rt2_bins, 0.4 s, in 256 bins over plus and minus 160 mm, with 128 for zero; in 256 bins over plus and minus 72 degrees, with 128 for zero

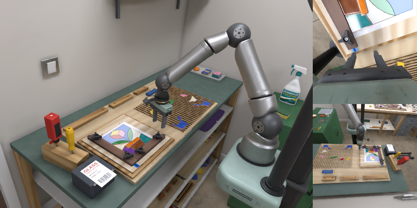R 485 119 91, 1 0 -100, 97 -24 1, 54. Base. Camera -21 929 762, 47 -72 -51, -80 -59 8

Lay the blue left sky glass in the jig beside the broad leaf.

0 93 45 124 128 128 150 130 128 128 128
